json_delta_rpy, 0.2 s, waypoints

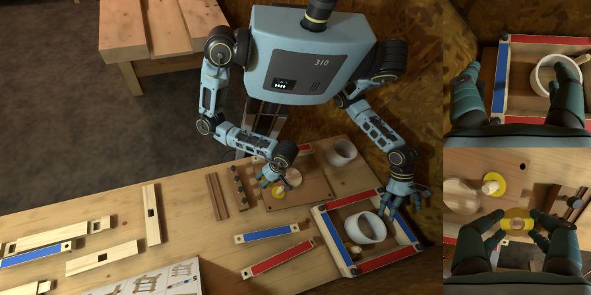R 298 -12 136, 0 -1 -100, 54 -84 1, 37, tips 19 -27 130, 19 27 131, -19 27 131, -19 -27 131. L 379 481 154, 65 28 -71, 39 -92 0, 112, tips 19 66 131, 19 -66 131, -19 -66 131, -19 66 131. Base. Camera 615 -203 906, -50 -1 -86, -8 100 4

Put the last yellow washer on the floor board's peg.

{"right": {"position": {"x": 8.3, "y": 60.6, "z": -7.0}, "rotation": {"roll": 0.6, "pitch": -0.2, "yaw": 2.7}, "grip": 0.20, "thumb": {"thumb_x": -0.3, "thumb_y": 9.8, "thumb_z": -2.4}, "index": {"index_x": 0.0, "index_y": -15.5, "index_z": -4.2}, "middle": {"middle_x": 0.0, "middle_y": -15.5, "middle_z": -4.6}, "ring": {"ring_x": 0.0, "ring_y": 15.9, "ring_z": -4.6}}, "left": {"position": {"x": 0.1, "y": 0.4, "z": -0.3}, "thumb": {"thumb_x": 0.0, "thumb_y": 0.1, "thumb_z": 0.0}, "ring": {"ring_x": 0.0, "ring_y": 0.1, "ring_z": -0.1}}, "base": {"forward": -0.1, "left": -0.2, "turn_left": 0.0}}
